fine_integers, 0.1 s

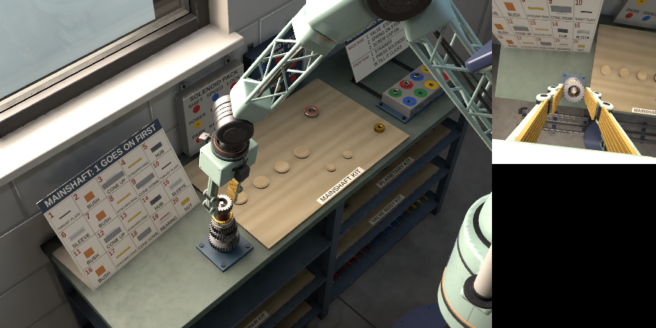R 605 468 223, 17 0 -98, 0 -100 0, 57. Camera -238 1136 1531, 50 -45 -74, -68 -73 -2
60499,46778,22347,31294,-7,2739,5727

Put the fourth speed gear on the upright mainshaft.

60465,46740,20898,31336,18,2793,4787
